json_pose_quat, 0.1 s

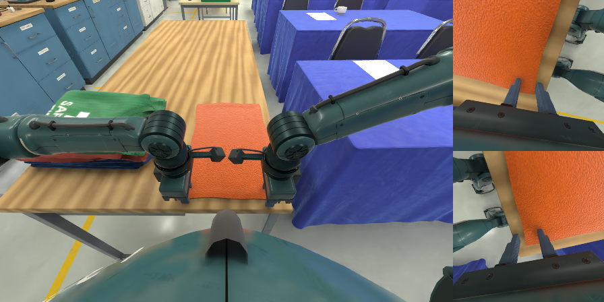R 330 -104 818, 6 -2 -100, 100 1 6, 36. L 337 101 816, 6 1 -100, -100 1 -6, 31. Base. Head 0 48. Camera 108 0 1224, 67 0 -74, 0 -100 0
{"right": {"position": [0.330, -0.104, 0.818], "rotation": [0.028, 0.705, 0.709, 0.014], "gripper": 0.036}, "left": {"position": [0.337, 0.101, 0.816], "rotation": [0.025, -0.704, 0.710, -0.020], "gripper": 0.031}, "base": [0.000, 0.000, 0.000], "head": [0.000, 0.839]}

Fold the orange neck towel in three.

{"left": {"position": [0.339, 0.101, 0.814], "rotation": [0.029, -0.704, 0.710, -0.023], "gripper": 0.026}}
